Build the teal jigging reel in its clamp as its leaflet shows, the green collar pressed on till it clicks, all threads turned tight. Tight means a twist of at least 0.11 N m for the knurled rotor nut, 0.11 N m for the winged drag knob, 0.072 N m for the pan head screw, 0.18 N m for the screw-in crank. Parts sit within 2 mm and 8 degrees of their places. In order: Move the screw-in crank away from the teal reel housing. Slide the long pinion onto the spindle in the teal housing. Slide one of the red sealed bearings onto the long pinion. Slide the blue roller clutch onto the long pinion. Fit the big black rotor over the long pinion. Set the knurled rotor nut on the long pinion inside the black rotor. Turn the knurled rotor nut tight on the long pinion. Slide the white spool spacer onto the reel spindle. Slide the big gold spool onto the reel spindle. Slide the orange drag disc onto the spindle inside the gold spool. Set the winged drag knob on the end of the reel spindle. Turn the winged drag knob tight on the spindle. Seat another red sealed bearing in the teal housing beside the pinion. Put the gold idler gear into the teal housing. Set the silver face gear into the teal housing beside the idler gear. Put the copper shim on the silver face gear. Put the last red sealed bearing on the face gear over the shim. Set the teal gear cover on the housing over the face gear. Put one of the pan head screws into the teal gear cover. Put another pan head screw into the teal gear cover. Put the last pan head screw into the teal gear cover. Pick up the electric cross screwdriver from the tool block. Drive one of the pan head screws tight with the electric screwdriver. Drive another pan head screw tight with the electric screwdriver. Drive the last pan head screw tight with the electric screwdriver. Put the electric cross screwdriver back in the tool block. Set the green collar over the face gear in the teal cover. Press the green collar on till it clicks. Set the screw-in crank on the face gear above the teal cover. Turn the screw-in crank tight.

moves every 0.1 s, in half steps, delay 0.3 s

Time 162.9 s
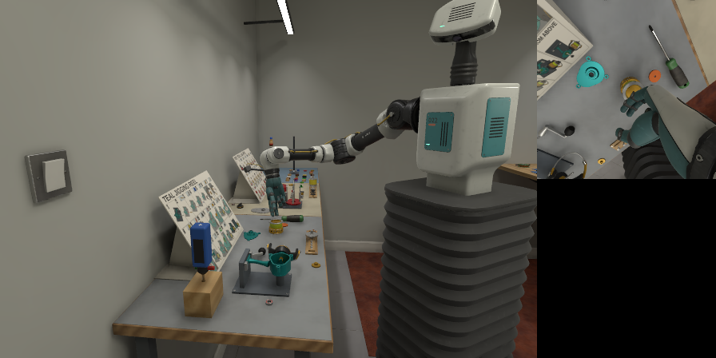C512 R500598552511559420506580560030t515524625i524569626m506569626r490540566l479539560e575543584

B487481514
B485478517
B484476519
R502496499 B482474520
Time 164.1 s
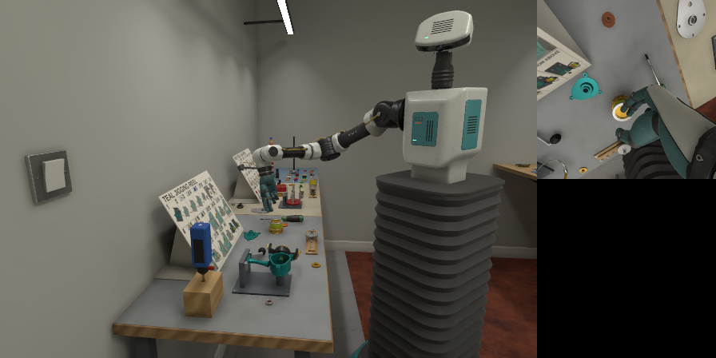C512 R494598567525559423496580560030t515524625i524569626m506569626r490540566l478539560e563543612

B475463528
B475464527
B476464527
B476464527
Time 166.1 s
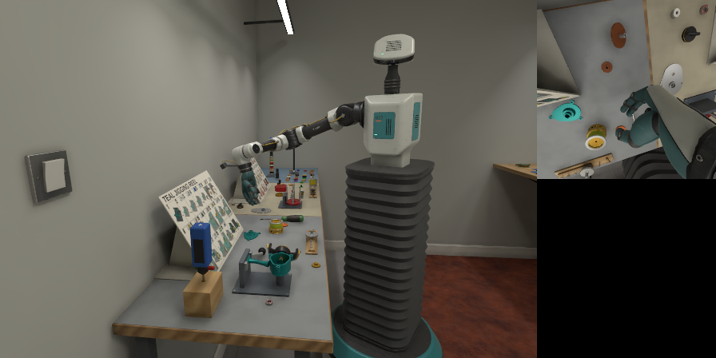C512 R478598592549558435478580556030t515524625i524569626m506569626r490540566l479539560e529535662

hold
hold
hold
hold
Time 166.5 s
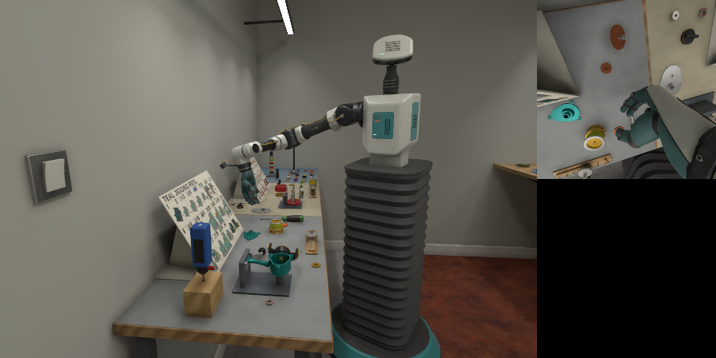C512 R477597592549559435478580556030t515524625i524569626m506569626r490540566l479539560e528535663

R490512530511500511500
R473526546523498520500
R466532557530496525500
R466526561531496527500
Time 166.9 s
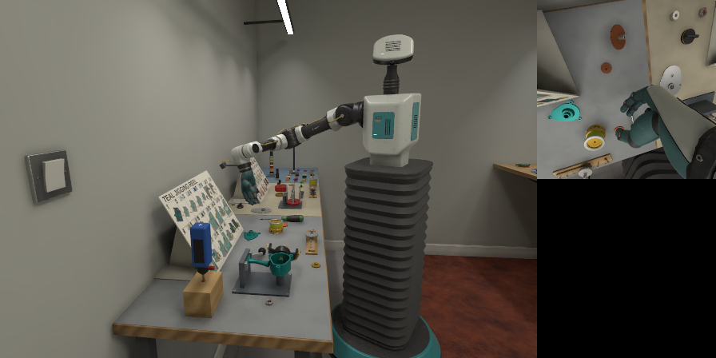C512 R476598594548561437476578557030t515524625i524569626m506569626r490540566l479539560e528536662

R468520567532496528500
R471512573530496530500
R471508578529496528500
R470502579529498528500
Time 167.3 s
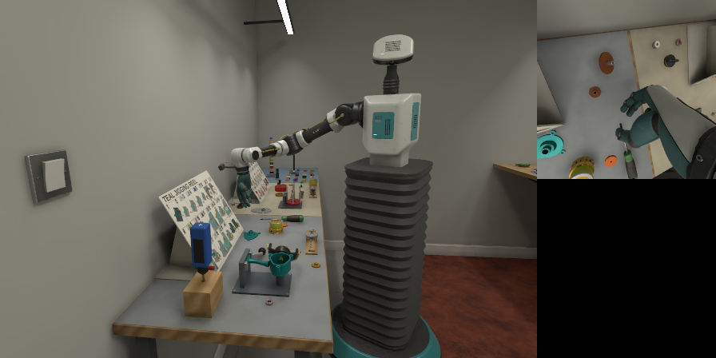C512 R467605604538579452463560571030t515524625i524569626m506569626r490540566l479539560e530544659

R473502579531498527500
R474500578531496527500
R476498577531496527500
R476496577531496527500
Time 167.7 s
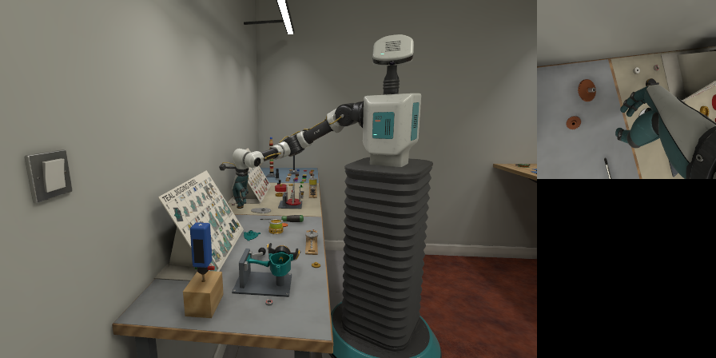C512 R460608618524593471452537580030t515524625i524569626m506569626r490540566l479539560e532544661

R479494577531496527500
R479494577531496527500
R480494576531498527500
R482494572531498527500
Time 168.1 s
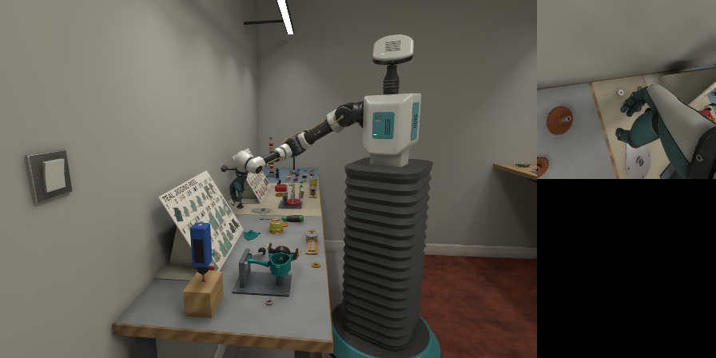C512 R453608632509599492445512583030t515524625i524569626m506569626r490540566l479539560e534546663

R486492561526496523500
R491492550519496518500
R497494532511498511500
hold
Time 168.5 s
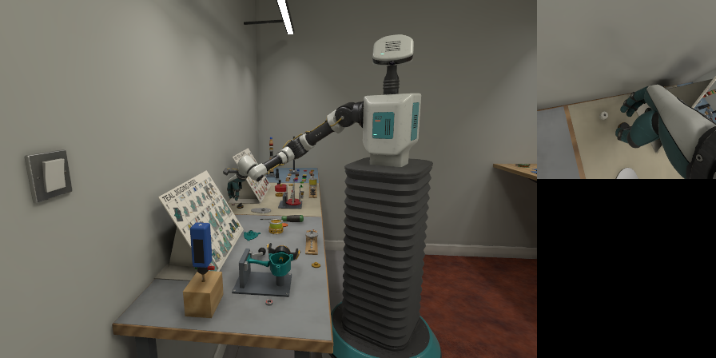C512 R448608645493599512444486581030t515524625i524569626m506569626r490540566l479539560e537549664

R506494508
hold
hold
hold
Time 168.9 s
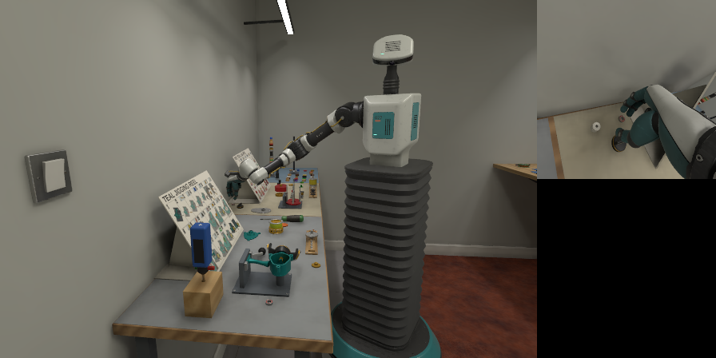C512 R446608649488598517443479580030t515524625i524569626m506569626r490540566l479539560e538550664

hold
R507494510
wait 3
R487522487500502503500
R472546466
R475556458
R488540471
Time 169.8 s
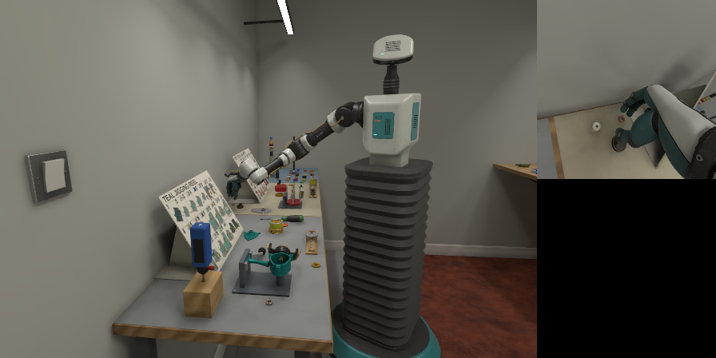C512 R445609649487598517444479580030t515524625i524569626m506569626r490540566l479539560e539552662

R500532490
R505524504
R508516507
R506508505
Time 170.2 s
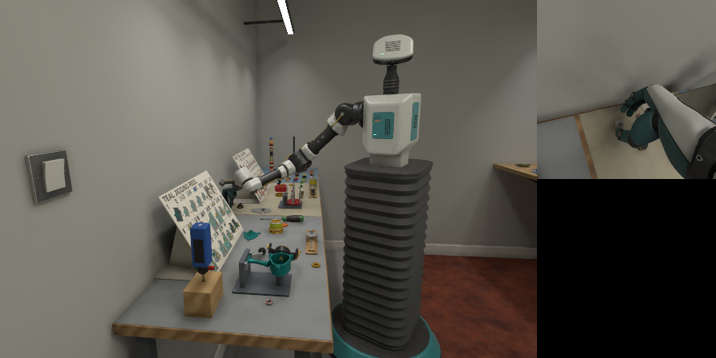C512 R440619642488598517444479580030t515524625i524569626m506569626r490540566l479539560e539563645

hold
R506504505500502500500
hold
Rt502498500
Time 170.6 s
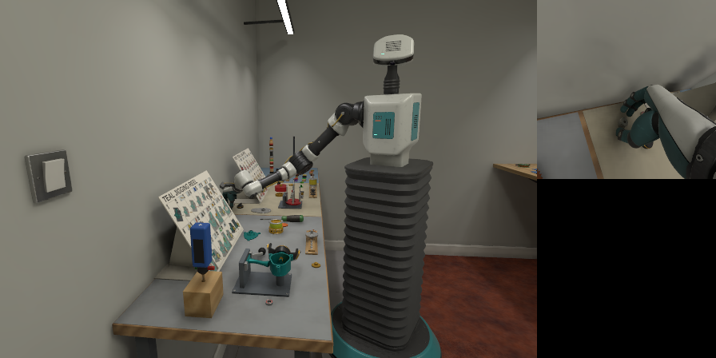C512 R440621641487598517444479580029t514525624i524569626m506569626r490540566l479539560e539564644

hold
Rt502504500i500494499m500494499
Rt501503501i500494500
Rt501503501i500495500m500494500
Rt501504500i500495500m500495500
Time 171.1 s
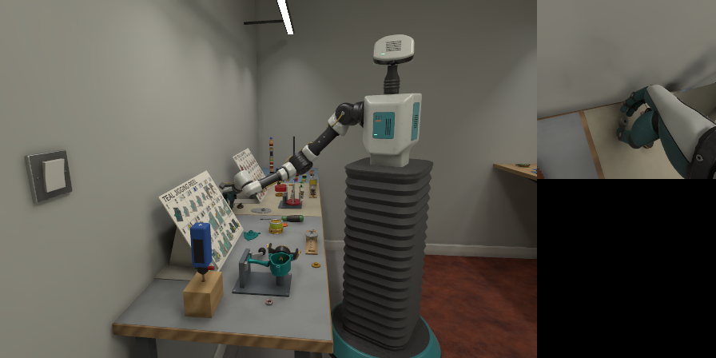C512 R440621641488598517444480580027t514526624i524568625m506568626r490540566l479539560e539564643

Rt501505500i500494500m500495500
Rt501505500i500495500m500495500
Rt501500500i500495500m500499500
Ri500494500
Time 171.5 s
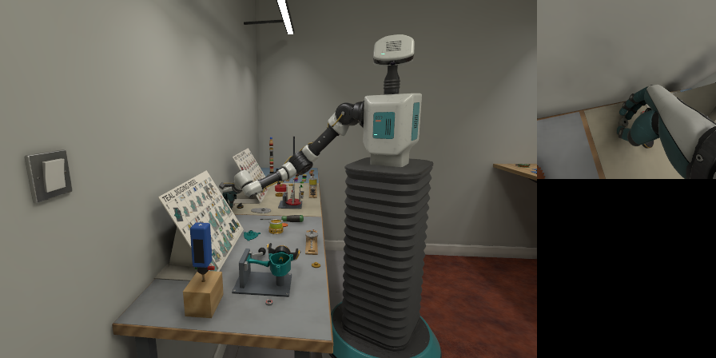C512 R440621641488598517444480580015t514530624i524560626m506560625r490540566l479539560e539564643

Ri500494500m500500499
Rt501502499i500498499m500498499
Rt501508498i499498498m500495498r500500499l500500499
Rt502514497i499496498m499493498r500500497l501500497
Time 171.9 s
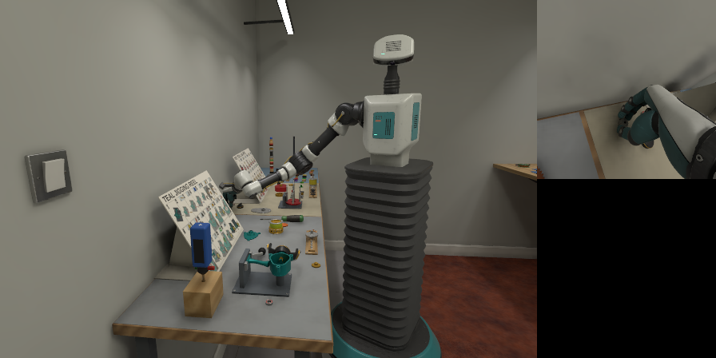C512 R440621641488598517444479580012t514530624i524554626m506560626r490540566l479539560e539564643

Rt502516496i498495498m499492497
Rr500500497l501501497
Ri499494498m500490496r500500497l501501497
Rt501513496r500500497
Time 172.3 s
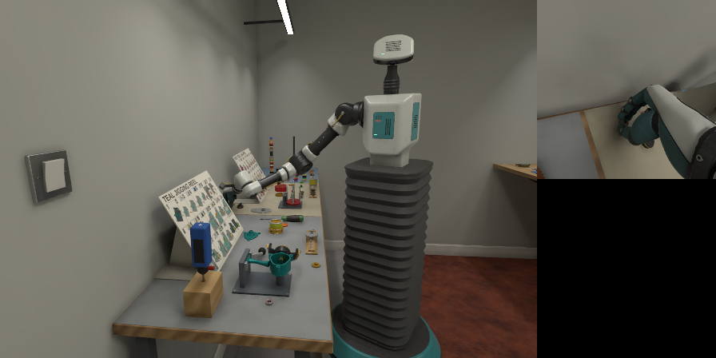C512 R440621641488598517444479580007t515534624i523552625m506559626r490540564l479539557e539564643

Rr500500497l500500498
hold
Rt500514496i498496498r500501497l500500498
R508496507
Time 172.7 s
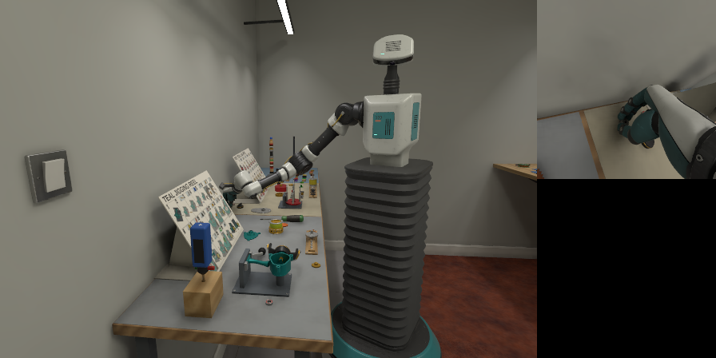C512 R440621641488598517444479580007t515534624i524551625m506559626r490540560l479540554e539564643

R509476505
R511454501498502501500i499495498m499489495r500501499l500501499
R522440476488504501500t500509497i500498499m499492496
R535442448477508503500l500501499
R549456427470510500500t500510497r499501499l500501499
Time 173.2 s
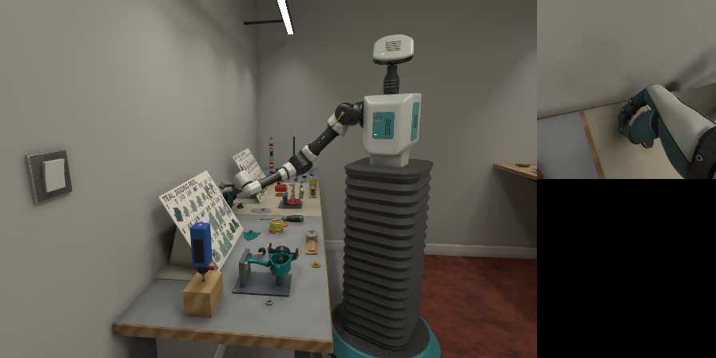C512 R440619641488598517444479580007t514534624i523551624m506559626r490541557l479540552e539563646

R558470418467510500500t500513496m500491496
R561480415464510500500t500514495i499497499r500501499
R561484415463512498500t500515495m500490496
R562488414462512497500
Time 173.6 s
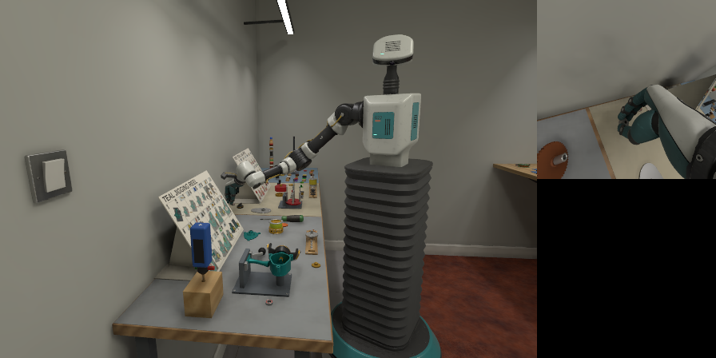C512 R447610629488599503448491585007t514533624i523551624m506559625r490542556l478541551e539560652

R564490413462510497500
R564490413462510497500
R562490414464510495500
R560492411464512495500
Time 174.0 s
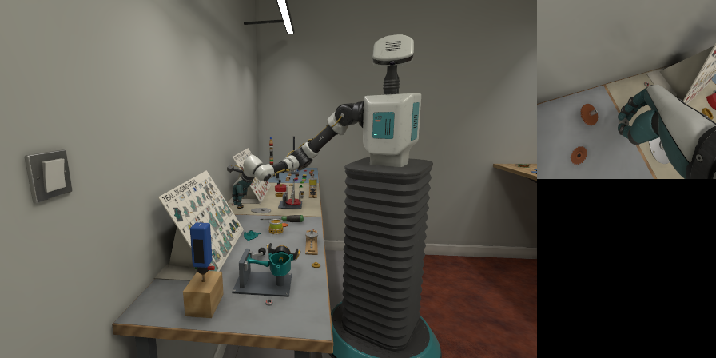C512 R458608610489597480454513588007t514534624i523551624m507559626r490543556l478542551e541561653

R560492411462512494500
R559494409462512494500t500509497i500499500m499491496
R558492408463510491500t500510497
R556492406463510491500t500509497
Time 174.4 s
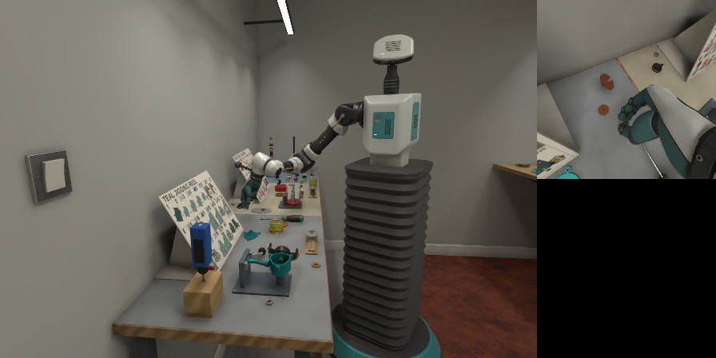C512 R470606591489590458461536585007t514534624i523551624m507559626r490543556l478542551e545566650

R554492406464510490500
R551494405464510490500
R547494403465510487500
R545496402466510486500
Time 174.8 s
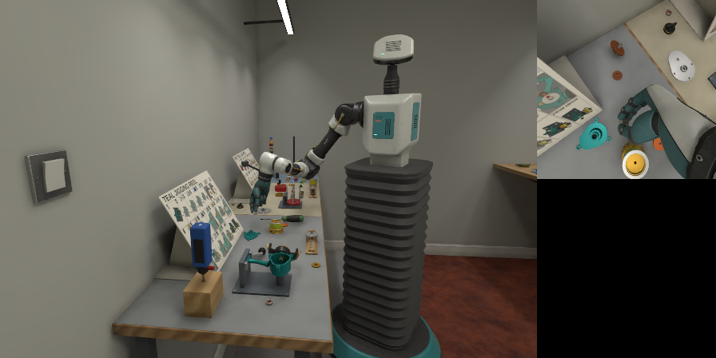C512 R481605571490577437470558576007t514533624i523552625m506559626r490543556l478542551e551574640

R543498401467512483500
R540500398467512483500
R539502397468510484500
R539506397469510483500
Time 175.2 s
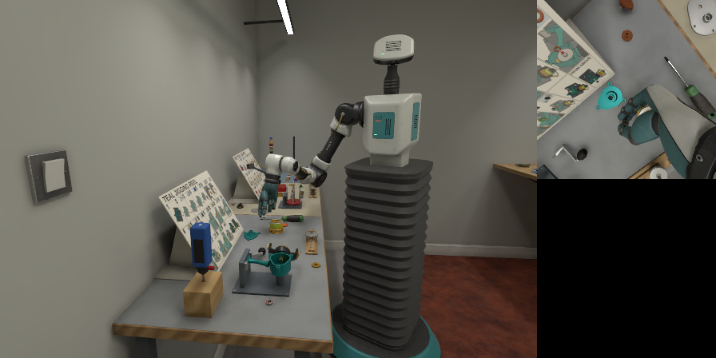C512 R490603550492562422481576562007t514533624i523552625m506559626r490543556l478542551e558580626

R539510397471510482500
R536512396471508482500t500511497
R536514396471508482500t500512497m500491496
R536518396473510481500t500513496i499498499m500490495
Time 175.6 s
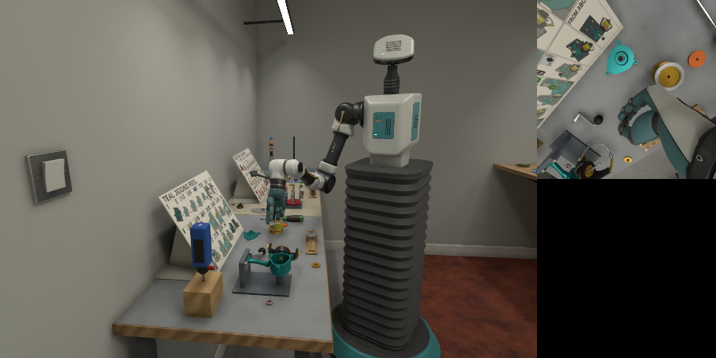C512 R497603529492544411495589545007t514533624i523552625m506559626r490543556l478542551e565583611

R537522401475510481500t501515496i499497499m500489495
R530520421481508485500
R521514449485504491500m499489495
R512508476492502496500i500498499
